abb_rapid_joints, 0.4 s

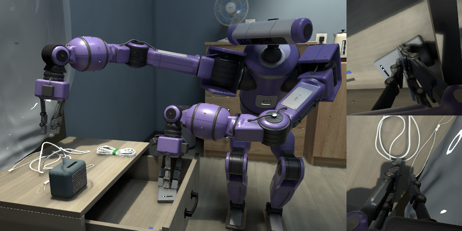R joints 137 113 -98 59 102 -79 -44, 606 -731 634, 15 -10 -98, 32 -94 15, 21. L joints 116 -3 -74 76 -135 97 3, 499 -348 428, 29 -4 -96, -95 12 -29, 5. Torso joints 10. Camera 1401 -111 894, -95 -23 -23, -23 97 0
T_ROB_R: MoveAbsJ [137.4,112.8,-97.8,59.1,102.4,-78.7,-44.0], vmax, fine, tool0;
T_ROB_R: g_MoveTo 21.0;
T_ROB_L: MoveAbsJ [115.5,-3.4,-73.6,76.2,-135.4,96.5,3.3], vmax, fine, tool0;
T_ROB_L: g_MoveTo 5.1;
Set_torso [10.4];

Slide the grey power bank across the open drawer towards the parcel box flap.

T_ROB_R: MoveAbsJ [132.5,105.2,-101.4,44.9,113.6,-82.2,-51.4], vmax, fine, tool0;
T_ROB_L: MoveAbsJ [115.3,-3.4,-73.7,76.0,-135.3,96.3,3.2], vmax, fine, tool0;
T_ROB_L: g_MoveTo 6.1;
